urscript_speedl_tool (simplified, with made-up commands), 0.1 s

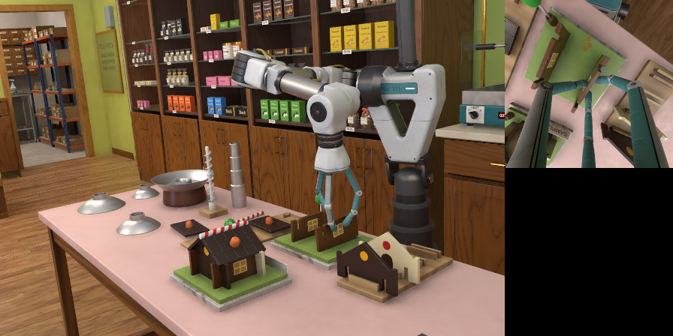R 175 425 1208, 4 99 11, 60 6 -80, 19, tips 0 -8 199, 17 9 199, -17 9 199. Base. Camera 502, -2 22 98, 100 8 0

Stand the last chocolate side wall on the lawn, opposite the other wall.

speedl(in_tool([0.014, 0.005, 0.027, -0.06, -0.39, 0.02]), a=5)
rq_move(250)
set_thumb([0.000, 0.000, 0.000])
set_index([0.000, 0.000, 0.000])
set_middle([0.000, 0.000, 0.000])
set_base([0.000, 0.000, 0.00])
